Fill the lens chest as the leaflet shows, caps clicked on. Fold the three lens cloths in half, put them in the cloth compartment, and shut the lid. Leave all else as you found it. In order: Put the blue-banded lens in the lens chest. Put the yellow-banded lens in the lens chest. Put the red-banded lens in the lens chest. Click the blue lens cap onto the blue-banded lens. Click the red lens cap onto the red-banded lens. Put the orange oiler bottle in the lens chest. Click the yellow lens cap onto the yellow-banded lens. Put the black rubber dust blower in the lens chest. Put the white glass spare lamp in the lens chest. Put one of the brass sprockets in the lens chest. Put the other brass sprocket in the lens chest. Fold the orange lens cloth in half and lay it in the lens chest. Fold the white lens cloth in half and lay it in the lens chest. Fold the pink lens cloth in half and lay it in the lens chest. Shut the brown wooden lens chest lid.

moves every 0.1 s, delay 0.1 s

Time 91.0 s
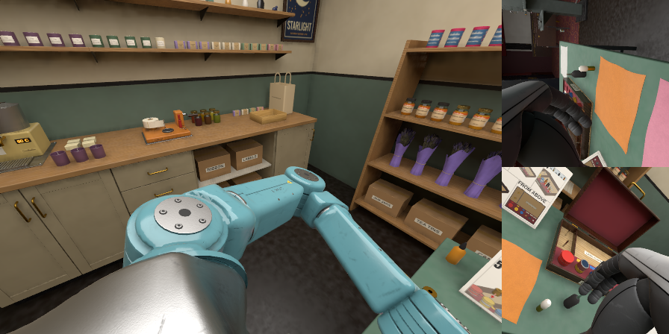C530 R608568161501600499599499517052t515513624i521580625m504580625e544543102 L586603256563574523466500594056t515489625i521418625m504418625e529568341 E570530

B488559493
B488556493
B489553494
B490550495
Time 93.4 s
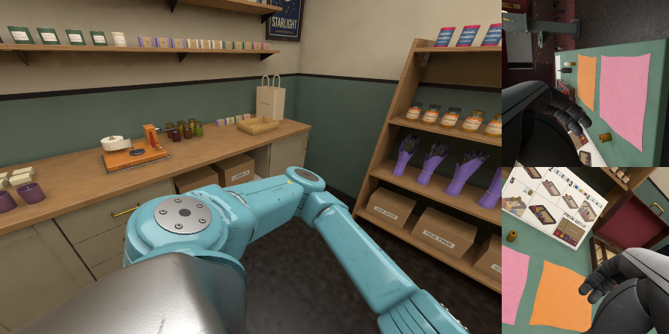C530 R608568161501600500599499517052t515513624i521580625m504580625e545543101 L586603256563574523466500594056t515489625i521418625m504418625e532568341 E570530

B535546473
B537549471
B539552469
B541553468
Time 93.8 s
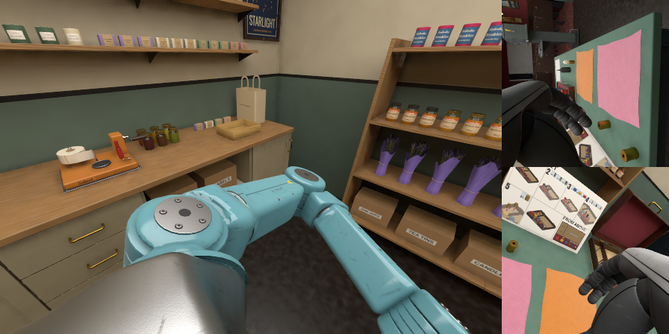C530 R608568161501600500599499517052t515513624i521580625m504580625e546543099 L586603256563574523466500594056t515489625i521418625m504418625e531568338 E570530

B542555467
B542556466
B543557466
B544557466
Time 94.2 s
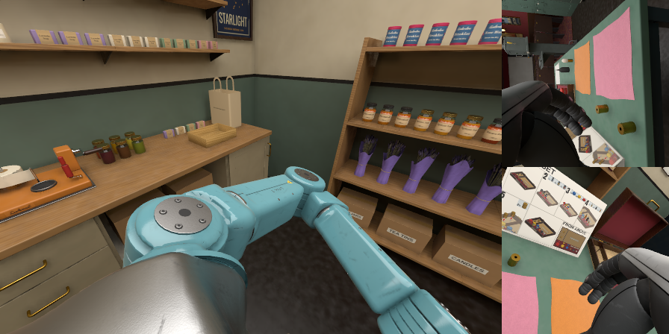C530 R608568161501600500599499517052t515513624i521580625m504580625e546543099 L586603256563574523466500594056t515489625i521418625m504418625e530568338 E570530

B544557466
B543556466
B542555466
B541554467
